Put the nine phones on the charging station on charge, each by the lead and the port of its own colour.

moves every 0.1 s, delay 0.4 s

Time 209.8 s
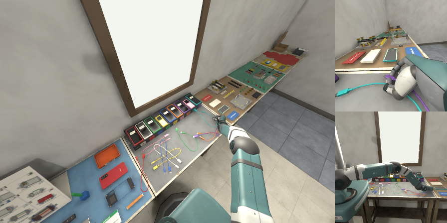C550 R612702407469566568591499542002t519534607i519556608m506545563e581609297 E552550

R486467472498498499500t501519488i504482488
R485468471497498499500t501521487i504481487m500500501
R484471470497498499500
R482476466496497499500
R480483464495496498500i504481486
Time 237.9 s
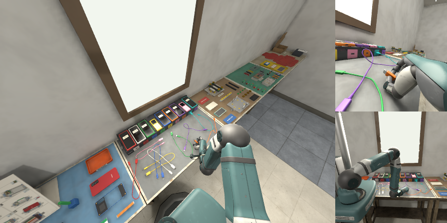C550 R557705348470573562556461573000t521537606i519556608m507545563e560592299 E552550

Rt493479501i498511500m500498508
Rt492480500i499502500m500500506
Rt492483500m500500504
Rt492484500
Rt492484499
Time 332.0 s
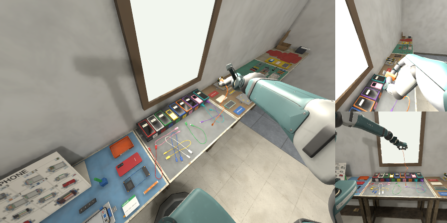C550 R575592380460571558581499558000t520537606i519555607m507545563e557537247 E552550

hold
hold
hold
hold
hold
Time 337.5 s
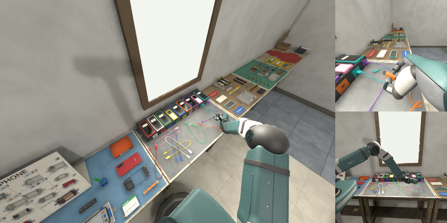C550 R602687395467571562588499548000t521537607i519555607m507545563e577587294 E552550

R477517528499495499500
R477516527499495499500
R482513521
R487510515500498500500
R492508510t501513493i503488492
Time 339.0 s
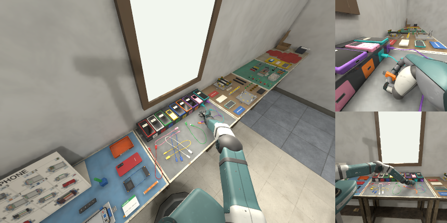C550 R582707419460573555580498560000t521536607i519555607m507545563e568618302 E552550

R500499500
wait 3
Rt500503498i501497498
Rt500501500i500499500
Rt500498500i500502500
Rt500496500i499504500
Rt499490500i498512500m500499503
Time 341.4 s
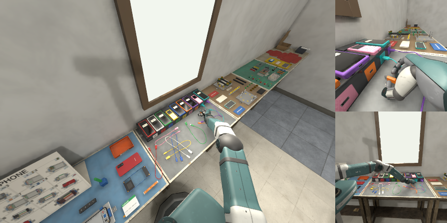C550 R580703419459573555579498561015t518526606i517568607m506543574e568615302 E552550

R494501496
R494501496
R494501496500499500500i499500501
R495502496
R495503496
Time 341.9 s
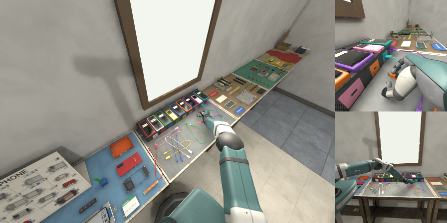C550 R577703417459573554578498562015t518526606i518568607m506543574e566612302 E552550

R495505496499499500500i500501501
R496506497
R497508498
R497509498i499501501
hold
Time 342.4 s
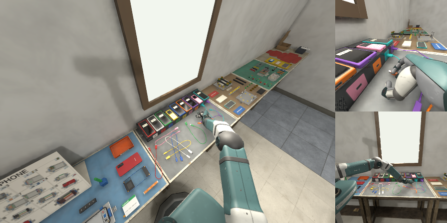C550 R575704415458573554578497563014t518526606i517567607m507543574e566610302 E552550

Ri498501501
hold
hold
R498505499
R499501500
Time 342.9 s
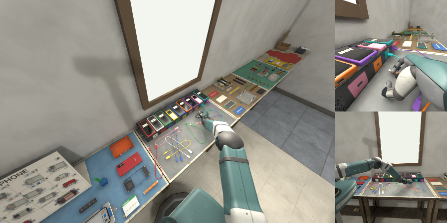C550 R575704415459573554577496564015t518526606i518568607m507543574e565610302 E552550

R502500503498502502500i498501501
R506499506498502502500
R509499508498502502500
R511500509499502501500
R508501506
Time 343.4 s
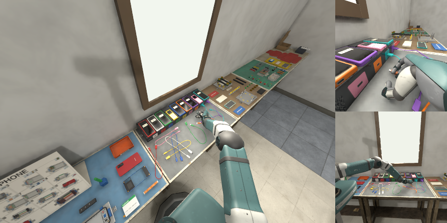C550 R575703415458573554578498563015t518526606i517568608m507543574e566609302 E552550

hold
hold
Ri499500501
R500501500
R498502499
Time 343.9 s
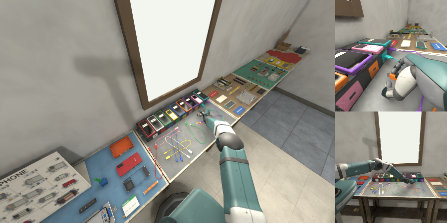C550 R579703418459574554579500561015t518526606i517568608m507543574e567613302 E552550

R496503498501500501500
R495503496
R494502495
R493503495500499500500i498501500
R493503495i499501500
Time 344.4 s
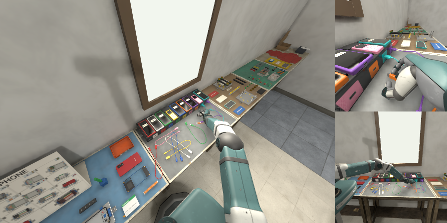C550 R578703418458573554579500561014t518526606i517567608m507543574e567613302 E552550

R493504495499499500500
R493504495i499500500
R493505495500499500500
R493506496i499500501
R494506496
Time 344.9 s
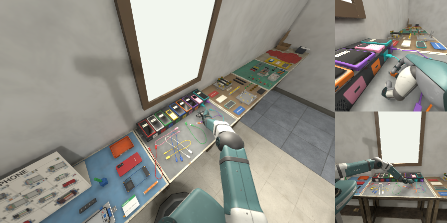C550 R576703416458573554578499562015t518526606i517569608m507543574e566610302 E552550

R494507496
R494508497499499500500
R496507497
R497502498
hold
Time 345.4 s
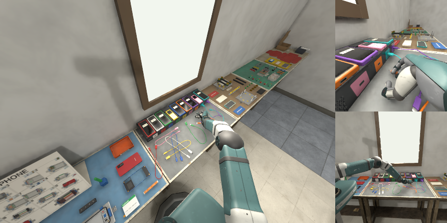C550 R573705414458573554577498563014t518526606i517568608m507543574e565609302 E552550

hold
hold
R499497500
R500493500
R502491502
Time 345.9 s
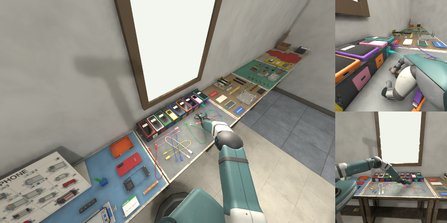C550 R572706413457573554577498564015t518526606i517568608m507543574e564609302 E552550

R504491504500501501500i500500499
R508494507
R512498509500502500500
R514500510
R514500510500502500500
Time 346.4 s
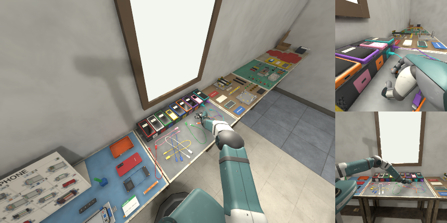C550 R573703414457573554577499563015t518526606i517569608m507543574e565607302 E552550

R509500506
hold
hold
hold
Rt500505500i501495500
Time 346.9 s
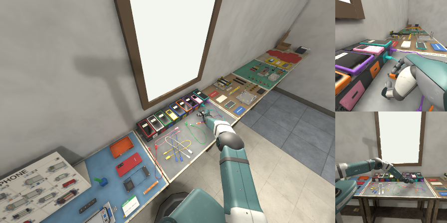C550 R579702418459573554579499561015t518526606i517568607m507543574e567612302 E552550

hold
hold
Ri500495500
hold
Rt500501500
Rt500502500
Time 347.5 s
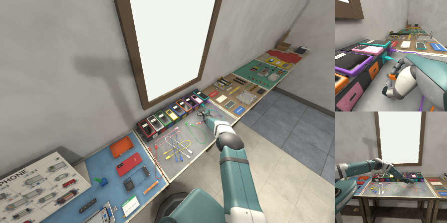C550 R579702418459573555579499561008t518530606i518564607m507543574e567612302 E552550

Rt500504498i501494497m500500499
Rt500502500i500499500m500501500
Rt501505498i501495498m500500499
R502500501t500499501i499503501m500500501
R507500503
R510500505500501500500i499503502
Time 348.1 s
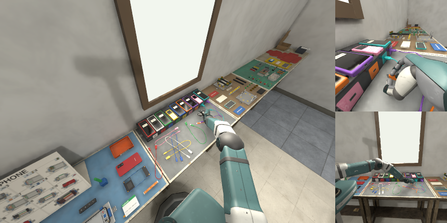C550 R579702418459573555579499561001t518534605i519558606m507543574e567612302 E552550

R511500506500501500500
R511501506500501500500
R511501506500501500500
R509500504
R505500502
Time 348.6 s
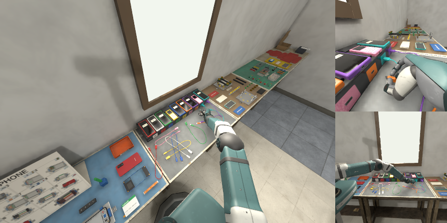C550 R582702420460573555580499560003t518534606i518560608m507543574e568615302 E552550

hold
hold
R500502500
R499504500
R497503498
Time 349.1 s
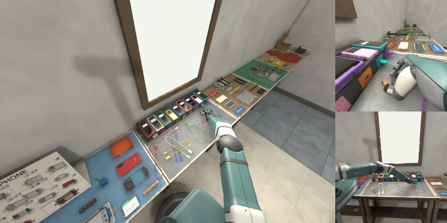C550 R586703422460573555581499559003t518534606i518560608m507543574e569619301 E552550

R495502496
R494502495
R494502495501499500500t499499501
R494503495
R494504496500499500500t498498502
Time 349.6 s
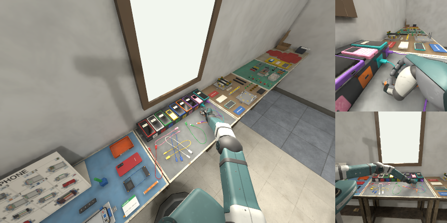C550 R585703422460573555580499559003t518534606i518560608m507543574e569619301 E552550

R495505496
R495506497
R496508497
R497508498500499500500t497499502
Rt499500501
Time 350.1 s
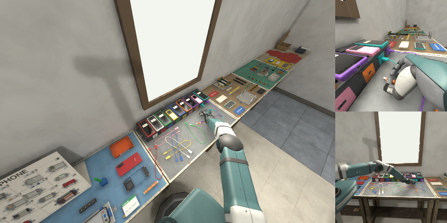C550 R582704420460573556580498560002t519535605i518560608m507543574e568616302 E552550

Ri500501500
Rt501501499
R500503499i500501501
hold
Rt501501499
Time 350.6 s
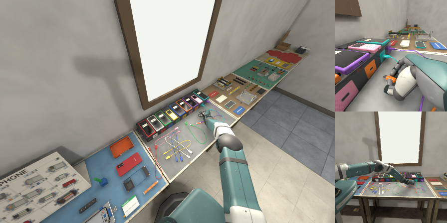C550 R581706419460573555579498561004t516533608i518560607m507543574e568616302 E552550

hold
hold
Ri499500501
hold
hold
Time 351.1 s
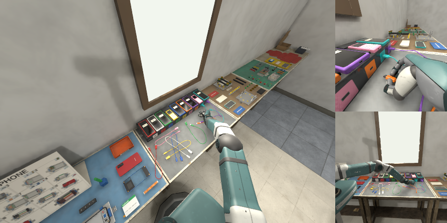C550 R581706419460573555579498561004t518533607i518560607m507543574e568616302 E552550

hold
hold
hold
R499504499
hold
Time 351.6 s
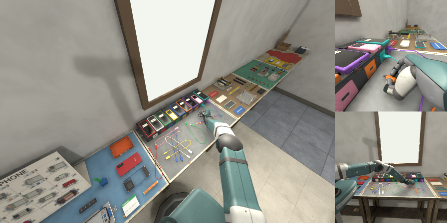C550 R581706419460573556579498561004t518534606i518561608m507543574e568616302 E552550

Rt499501499
R499504499499500500500
Ri499499501
hold
Rt500498500i499500501
R499505499i499501501
hold
R499505499t500499501
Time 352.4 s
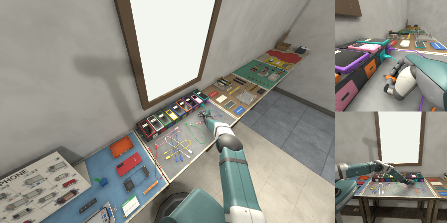C550 R581706419460573555579498561003t517534606i518561608m507543574e568616302 E552550

hold
R500502500
Ri500500499m499500501
hold
Rm499501501
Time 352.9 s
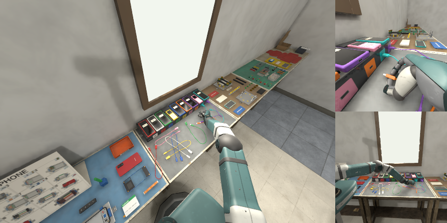C550 R581707418460573555579498561006t517532606i518562609m507543574e568617302 E552550

hold
Rm500501502
hold
hold
R500500500t500499500i500501500
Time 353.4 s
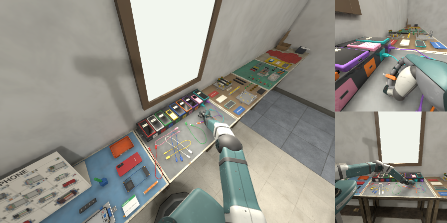C550 R581707418460573555579498561006t517532607i518562608m506544573e568617302 E552550

hold
Ri500501500m500500502
R500498501t500499500
R500495502
R500492502
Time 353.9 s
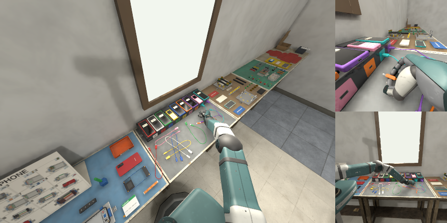C550 R581707418460573555579498561007t517531607i518563608m506544574e568617302 E552550

R501490502t500502500i500497500
R503492503t500505500i500495500m500500499
R506495505500501500500i500495500
R508498506i500496500
R509499507500501500500i500497500
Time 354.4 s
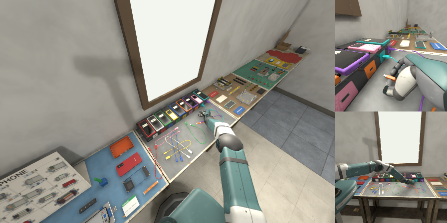C550 R581704419460573555579498561008t517531607i518563608m506544576e568615302 E552550

R507499505t500501500
Rt500498499i500498499
Rt501504497i501493496m500500498
Rt500500499i500499499m500501500
Rt501505498i501495498m500500498
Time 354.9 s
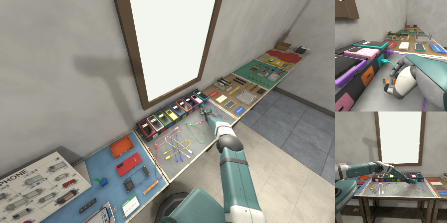C550 R585703422460573555580498560000t517536607i518557608m506543574e569618301 E552550

Rt500500502i499503502m500500501
hold
hold
Rt500490500i499510500
Rt499487501i498513500
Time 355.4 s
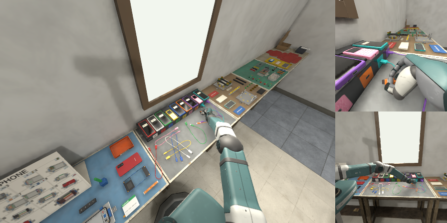C550 R585703422460573555580498560000t518538605i519553607m506543573e569618301 E552550

Rt499489500
hold
hold
hold
R501500500498499499500
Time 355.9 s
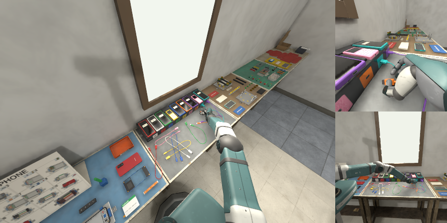C550 R585703422460573555580498560015t517526607i517568608m506543574e569618301 E552550

R504498501493496495500
R506497502491494493500
hold
R501500500498499499500
hold
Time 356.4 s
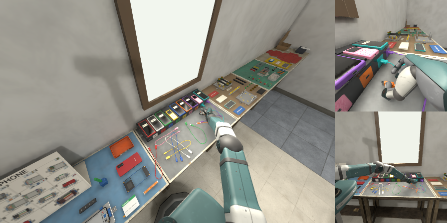C550 R585703422461577551579498562017t517525607i517569608m506543574e569619301 E552550

hold
hold
R500500501502501501500t501510500i502490500
R500499502504503503500t501505499i501496498
Rt501511496i502489495m500500498
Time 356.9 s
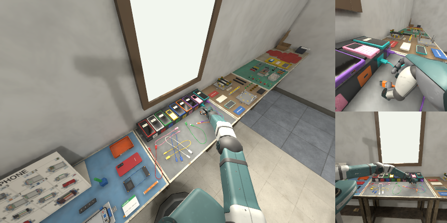C550 R586702422463581546577499564017t517525607i517569608m506543574e570620301 E552550

Rt500505500i500495500m500500501
R500500500t500504501i500497502m500500501
Rt500498502i500499503m500500501
Rt500499500
Rt500500498i500496498
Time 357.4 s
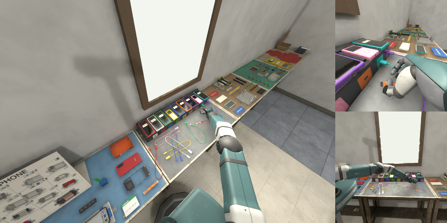C550 R586702423462578550578499562001t518535605i519559606m506543574e570620301 E552550

Rt501512493i502487492m500500497
R500501500t501504498i501495497m500500499
R501504501t499499502i499504502m500500501
R501505500501500500500
R499504499t499497502
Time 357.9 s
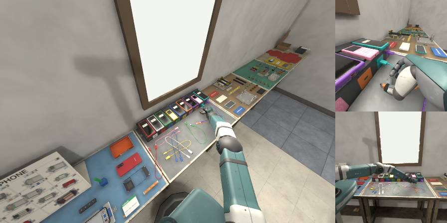C550 R586702423462578550578499562000t518537604i519554606m506543573e570620301 E552550

R496502497
R494501496
R494501495500499500500
R494501495t500499501
R494503495
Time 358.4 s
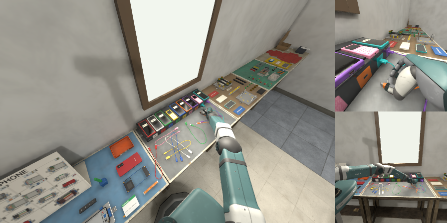C550 R586704422462577550578498562000t517537606i518558608m506543574e569622301 E552550

R494504495t499498502
R494505496499499500500
R495506497t499498502
R496504497t500499500
R497504497t500500499
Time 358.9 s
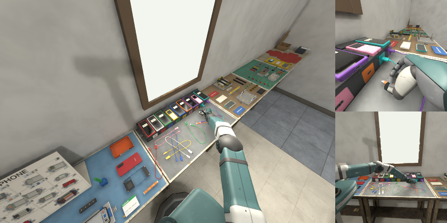C550 R583704420461577550578498563000t518536606i518558608m506543574e568617302 E552550

Rt499500500
R499503500500500500500
R500503500
Rt499498502
hold
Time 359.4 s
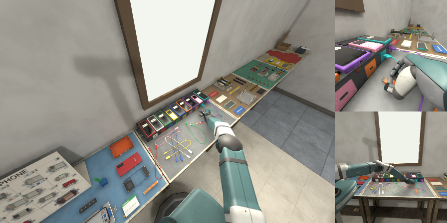C550 R581706419461578549577498564000t519537605i518558608m506543574e568617302 E552550

Rt498497502
R500501499
R499500499t498497502
Rt498497502
R499500499t498497502
R499500498
R498501498t499498502
R498502499500499500500
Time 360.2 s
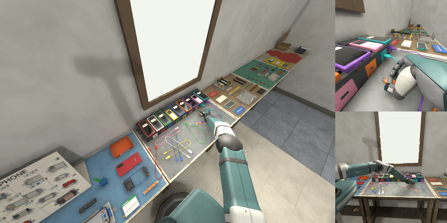C550 R581705419461578549577498564000t518536606i518558608m506543574e568616302 E552550

R499503499
R500505499
R500505500500500500500
hold
hold
